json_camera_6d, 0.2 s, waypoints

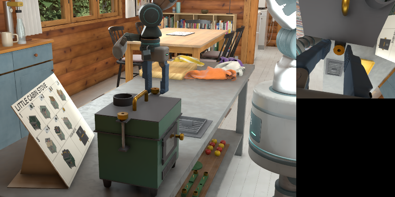R 7 -31 1262, 0 96 28, -90 -12 42, 41. Base. Camera 590, 0 -96 -29
{"arm": {"position": [0.007, -0.031, 1.262], "rotation": [-0.438, 0.256, -0.862, -0.899, -0.124, 0.420], "gripper": 0.041}, "base": [0.000, 0.000, 0.000]}

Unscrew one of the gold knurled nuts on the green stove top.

{"arm": {"position": [0.013, -0.032, 1.266], "rotation": [-0.700, 0.211, -0.682, -0.714, -0.205, 0.670], "gripper": 0.041}, "base": [0.000, 0.000, 0.000]}
